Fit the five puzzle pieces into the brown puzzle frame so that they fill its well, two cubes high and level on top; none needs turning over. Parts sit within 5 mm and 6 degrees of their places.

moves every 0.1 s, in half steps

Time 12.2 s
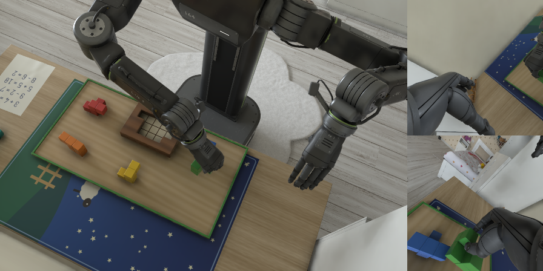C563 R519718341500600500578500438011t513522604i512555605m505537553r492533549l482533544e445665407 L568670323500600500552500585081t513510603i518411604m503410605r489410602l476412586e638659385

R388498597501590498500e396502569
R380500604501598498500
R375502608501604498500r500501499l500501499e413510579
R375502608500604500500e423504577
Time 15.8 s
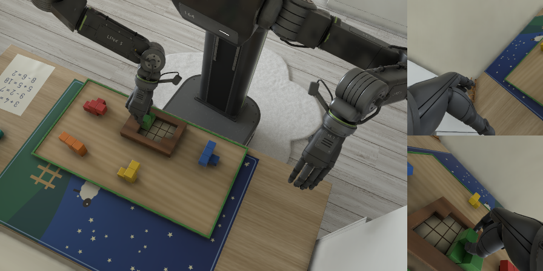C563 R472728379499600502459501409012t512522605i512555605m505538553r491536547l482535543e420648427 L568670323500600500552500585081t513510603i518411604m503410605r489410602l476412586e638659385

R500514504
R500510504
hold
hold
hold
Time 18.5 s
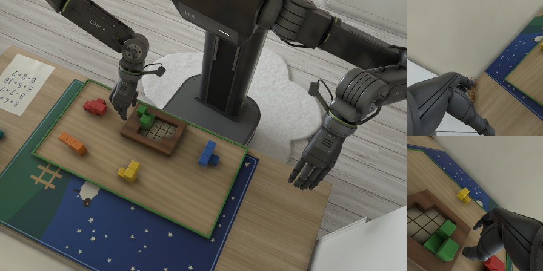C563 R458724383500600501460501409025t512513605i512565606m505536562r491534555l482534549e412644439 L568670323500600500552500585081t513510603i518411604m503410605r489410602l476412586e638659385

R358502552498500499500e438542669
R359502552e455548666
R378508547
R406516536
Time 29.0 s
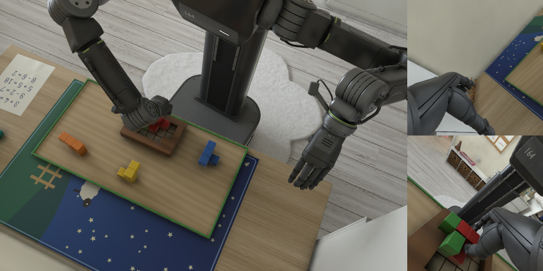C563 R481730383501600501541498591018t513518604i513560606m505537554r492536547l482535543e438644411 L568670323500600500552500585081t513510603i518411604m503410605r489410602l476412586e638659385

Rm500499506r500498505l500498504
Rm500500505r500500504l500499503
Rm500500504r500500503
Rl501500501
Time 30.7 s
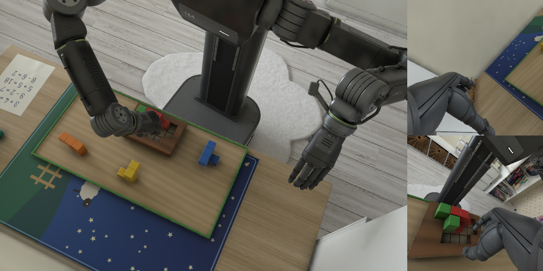C563 R475724365501600500586499552025t513514604i513565606m505536562r492534555l482532550e431648415 L568670323500600500552500585081t513510603i518411604m503410605r489410602l476412586e638659385

R462500405497602501500
R462502405499602502500e505552496 Le489484478
R464500409499600502500
R467500417499594502500e514546487
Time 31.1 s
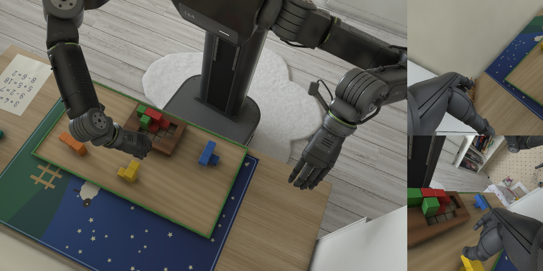C563 R469724349500600501600500499025t513513604i513565606m505536562r492534555l482532550e428654417 L568670323500600500552500585081t513510603i518411604m503410605r489410602l476412586e638658385

R470500428497582501500e517538484
R478504443497566501500
R484512462497546501500
R492520477497530501500
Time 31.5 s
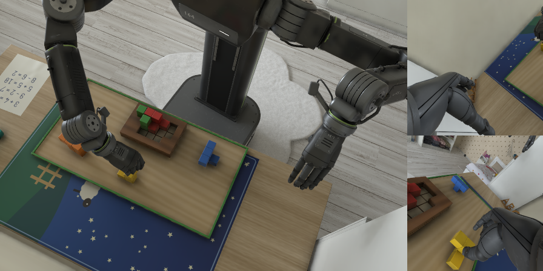C563 R466725340500600501593500464025t513513604i513565606m505536562r492534555l482532550e428656417 L568670323500600500552500585081t513510603i518411604m503410605r489410602l476412586e638658385

R494522490e526544480
R498520499
hold
hold
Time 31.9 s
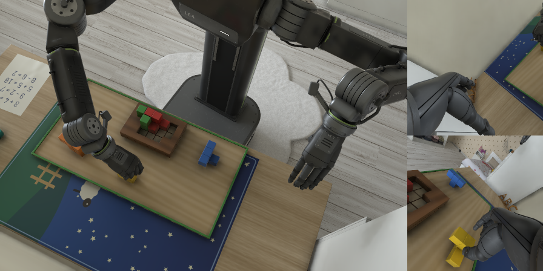C563 R465728338500600500592500460025t513513604i513565606m505536562r492534555l482532550e428659417 L568670323500600500552500585081t513510603i518411604m503410605r489410602l476412586e638658385

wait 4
R500498504
hold
hold
hold
R499502506
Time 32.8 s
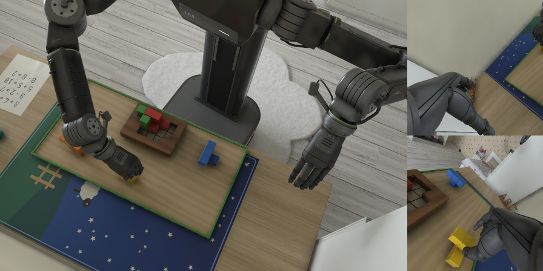C563 R465728338500600500592500460025t513513604i513565606m505536562r492534555l482532550e428660417 L568670323500600500552500585081t513510603i518411604m503410605r489410602l476412586e638658385

R499506506
R499514506
R500518504t500503500i500497500
R500522504t500506499i500495499
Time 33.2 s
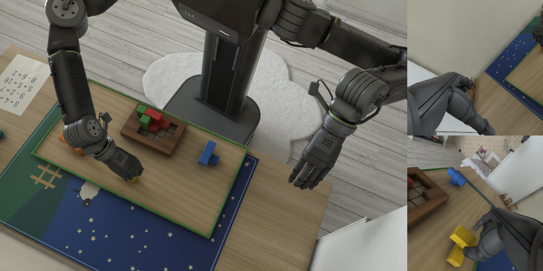C563 R465730338500600500592500460023t513515604i513564606m505536562r492534555l482532550e429661417 L568670323500600500552500585081t513510603i518411604m503410605r489410602l476412586e638658385

R502524505t500503500i500498500
R501520507t500504500i500495500
R501516507
Rt500503500i500495500
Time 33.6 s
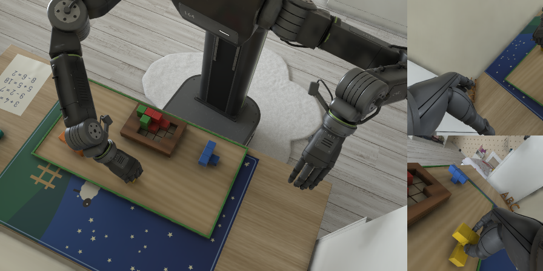C563 R465733338500600500592500460016t513519604i513558605m506536562r492534555l482532550e429663417 L568670323500600500552500585081t513510603i518411604m503410605r489410602l476412586e638658385

Rt500503500i500495500
Rt500503500i500495500
Rt499504500i500494500
Rt500503500i500496499
Rt500507498i501492497m500500498r500500498l500501498
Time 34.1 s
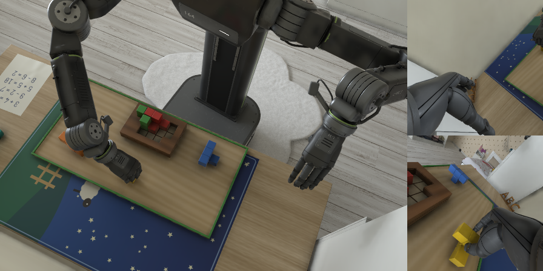C563 R465733338500600500592500460012t513521605i513555606m506536562r492534555l482532550e430664417 L568670323500600500552500585081t513510603i518411604m503410605r489410602l476412586e638658385

Rt501509498i502491497m500500497l501500498
Rt501511497i502490497r500500497l501500498
R501498507t501510498m500500497l501500498
R501492507m500500497r500500498
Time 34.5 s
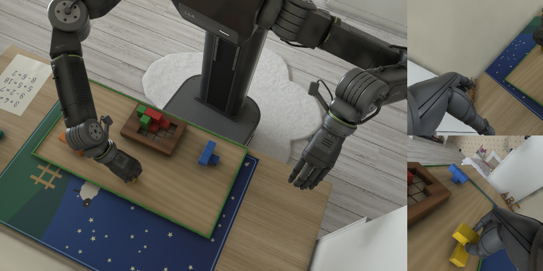C563 R465733338500600500592500460012t513521604i513554605m506536558r492534552l483533547e430664417 L568670323500600500552500585081t513510603i518411604m503410605r489410602l476412586e638658385

R501482507r500500498l500500498
R502460510500496500500m500500497r500500498l500500498
R506440514500490500500
R513434527500478500500m500500497r500500498l500501498e514476487
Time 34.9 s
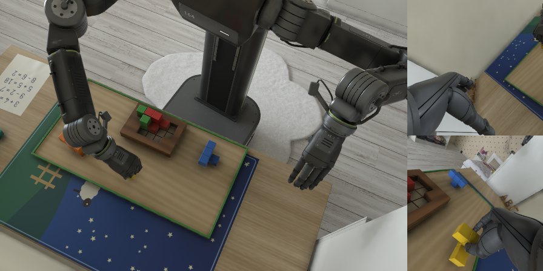C563 R466727339500600500593500463012t513521604i513554605m506536555r492534550l482533545e428661417 L568670323500600500552500585081t513510603i518411604m503410605r489410602l476412586e638658385

R522440539500464500500
R534458556500444500500
R544476571500426500500m500501499r499501498l500501499
R554492583500410500500
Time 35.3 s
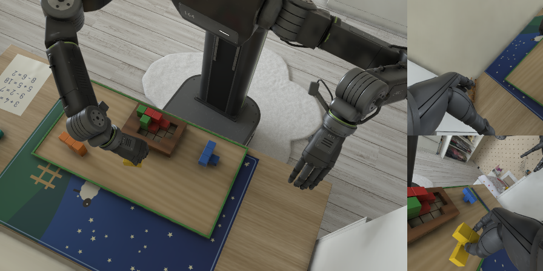C563 R471720347500600499600500493012t513521604i513554605m506537553r492534548l482534543e427657418 L568670323500600500552500585081t513510603i518411604m503410605r489410602l476412586e638658385

R559500590500402500500e540516467
R562502593503396499500e548514460
R562500596503394499500e552492457
R562502596503396499500e558484454
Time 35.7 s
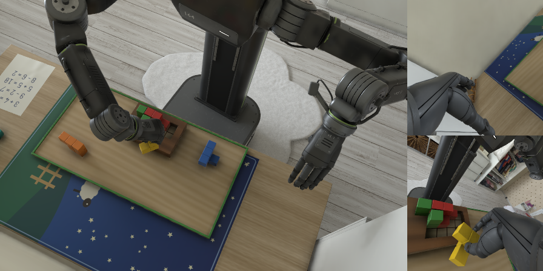C563 R481720361500600499588500548012t513521604i513554605m506537553r491535547l482535543e430656416 L568670323500600500552500585081t513510603i518411604m503410605r489410602l476412586e638659385

R562500593502398501500e565464453
R555500585502408501500e570456453
R547502574502420501500e570458458
R535504559502438501500e562470465
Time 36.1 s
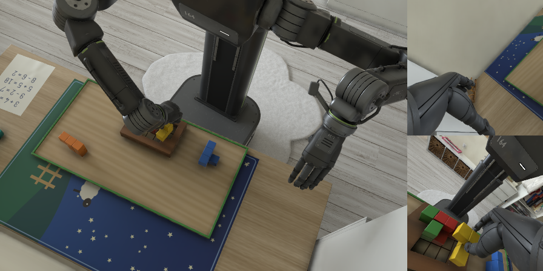C563 R489720374500600499555501584012t513521604i513554605m506537553r491535547l482535543e438647410 L568670323500600500552500585081t513510603i518411604m503410605r489410602l476412586e638658385

R525506543503456499500e552486471
R515510528502474501500e536504478
R507514517502486501500e525520484
Re518522487
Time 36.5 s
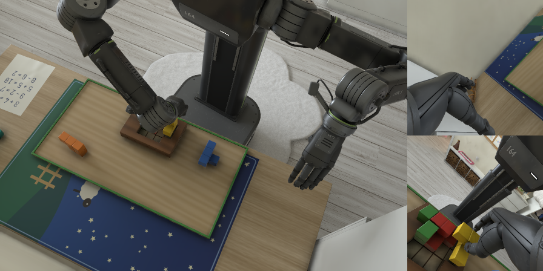C563 R492722377500600500541500591012t513521604i513554605m506537553r491535547l482535543e443644408 L568670323500600500552500585081t513510603i518411604m503410605r489410602l476412586e638658385

hold
hold
hold
Rt502510498i500491498r500501499
R500502504498502499500
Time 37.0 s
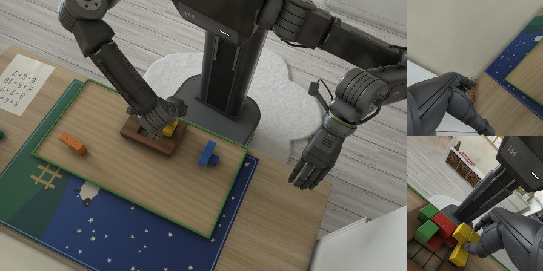C563 R492722378500600501541500591012t513522604i513555605m506537553r491535547l482535543e443644408 L568670323500600500552500585081t513510603i518411604m503410605r489410602l476412586e638658385

R502504505
R502504505497502496500
R502504505497502496500
R500506504
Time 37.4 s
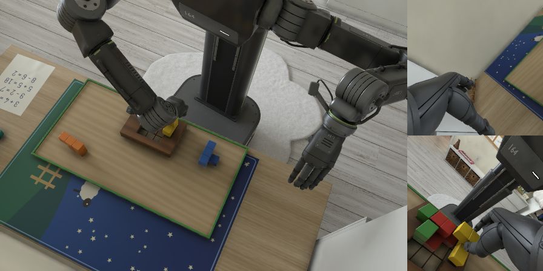C563 R492723378501600500542500591012t514522604i512555606m506537553r491536547l482535543e442645408 L568670323500600500552500585081t513510603i518411604m503410605r489410602l476412586e638658385

R500510504498502499500
R498512504
R498514504t500509498i502489497r500501500
R497514505
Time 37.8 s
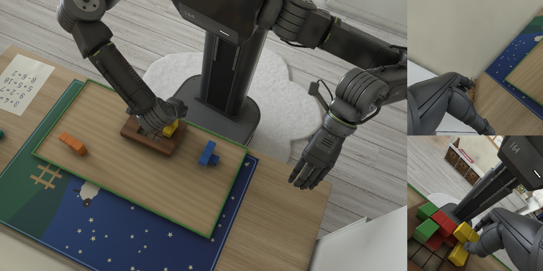C563 R492724378502600499542500591012t514522604i512555606m506537553r491536547l482535543e442646408 L568670323500600500552500585081t513510603i518411604m503410605r489410602l476412586e638658385

R497514505
R499514506
R500514504
R500514504
